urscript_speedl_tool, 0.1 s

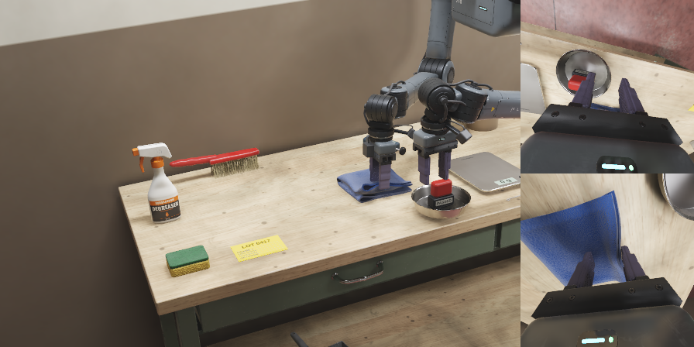R 265 800 1601, -4 100 -6, 24 -5 -97, 50. L 369 709 1422, 0 100 1, -93 1 -37, 45. Camera 843, -4 42 90, 100 8 0

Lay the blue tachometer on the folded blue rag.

speedl(in_tool([0.001, 0.084, -0.086, -0.26, -0.29, 0.00]), a=5) # right
rq_move(120) # right
speedl(in_tool([0.000, 0.000, 0.000, 0.00, 0.00, 0.00]), a=5) # left
rq_move(134) # left
